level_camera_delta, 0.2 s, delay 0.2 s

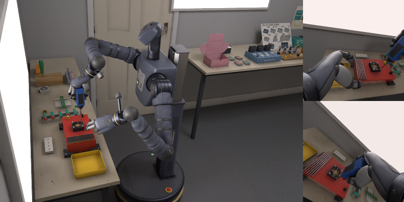R -333 789 1326, -6 100 0, -90 -5 -44, 35, tips 17 17 124, 21 67 126, 4 67 125, -12 54 119, -28 60 109. L -212 842 1166, -38 69 61, 85 0 53, 74, tips 15 -2 124, 24 -91 126, 6 -91 125, -10 -40 67, -22 -39 60. Camera 1041, 4 51 86, 100 -7 0

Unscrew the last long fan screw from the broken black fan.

R500508500501500499485t502541486i499474490m501486495r500499500 L499501499500500500501i500500500m500500500l500500500
